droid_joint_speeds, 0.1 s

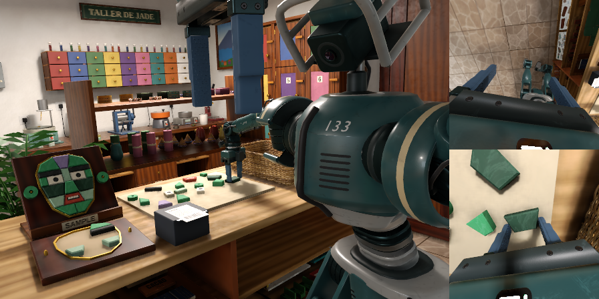R joints 79 119 -108 50 -67 73 -12, -23 -792 33, 0 0 -100, -89 -46 0, 58. L joints -28 141 58 82 134 -109 37, 409 253 423, 0 0 -100, 0 -100 0, 110. Torso joints 376. Base. Camera 528 572 438, -35 -92 -19, -93 36 -5

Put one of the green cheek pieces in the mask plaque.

[-0.11, 0.04, 0.14, 0.05, 0.00, 0.05, 0.02, 0.57, 0.00, -0.01, 0.00, 0.00, 0.00, 0.00, 0.00, 0.00, 0.001, 0.000, 0.000, 0.00]
